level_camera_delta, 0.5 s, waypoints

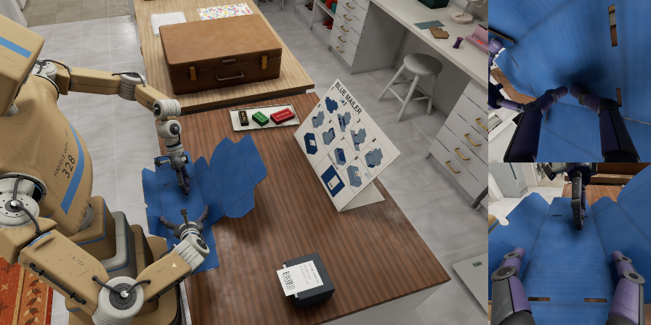R -198 969 631, -27 45 85, 96 1 29, 126, tips 0 -79 143, 0 76 144. L -206 984 739, 22 82 -52, 3 53 85, 2, tips 0 9 145, 0 -11 147. Base. Camera 1865, 0 75 67, 100 -1 0

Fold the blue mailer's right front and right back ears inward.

R514494455504500500440t500534507i500456506 L498509501501500500523t500524507i500500501 B500500500
